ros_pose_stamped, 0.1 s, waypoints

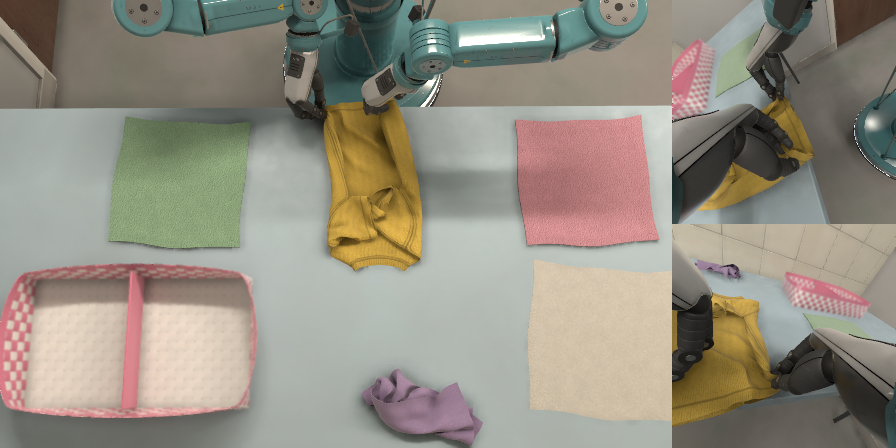R 410 -108 804, 24 33 -91, 85 -52 4, 0, tips 14 40 125, 21 50 126, 4 48 125. L 397 29 840, -15 26 -95, -33 90 30, 17, tips 15 -31 124, 21 -62 125, 4 -63 125. Base. Camera 932 -64 2042, -23 -1 -97, -1 100 0
right_pose: {position: {x: 0.4100, y: -0.1076, z: 0.8039}, orientation: {x: -0.851, y: -0.482, z: -0.189, w: 0.087}}
right_gripper: {position: 0.0000}
right_thumb: {thumb_x: 0.0143, thumb_y: 0.0397, thumb_z: 0.1252}
right_index: {index_x: 0.0215, index_y: 0.0498, index_z: 0.1255}
right_middle: {middle_x: 0.0045, middle_y: 0.0479, middle_z: 0.1246}
left_pose: {position: {x: 0.3969, y: 0.0292, z: 0.8400}, orientation: {x: 0.179, y: -0.972, z: -0.143, w: 0.050}}
left_gripper: {position: 0.0166}
left_thumb: {thumb_x: 0.0147, thumb_y: -0.0310, thumb_z: 0.1242}
left_index: {index_x: 0.0209, index_y: -0.0625, index_z: 0.1251}
left_middle: {middle_x: 0.0043, middle_y: -0.0627, middle_z: 0.1250}
base: {forward: 0.0000, left: 0.0000, turn_left: 0.000}

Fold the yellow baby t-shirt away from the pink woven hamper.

right_thumb: {thumb_x: 0.0190, thumb_y: 0.0740, thumb_z: 0.1078}
right_index: {index_x: 0.0184, index_y: 0.0269, index_z: 0.1141}
right_middle: {middle_x: 0.0050, middle_y: 0.0390, middle_z: 0.1194}
left_pose: {position: {x: 0.4086, y: 0.0303, z: 0.8616}, orientation: {x: 0.208, y: -0.971, z: -0.111, w: 0.048}}
left_gripper: {position: 0.0178}
left_thumb: {thumb_x: 0.0149, thumb_y: -0.0307, thumb_z: 0.1238}
left_index: {index_x: 0.0210, index_y: -0.0625, index_z: 0.1249}
left_middle: {middle_x: 0.0043, middle_y: -0.0630, middle_z: 0.1251}
base: {forward: -0.0006, left: 0.0000, turn_left: 0.000}
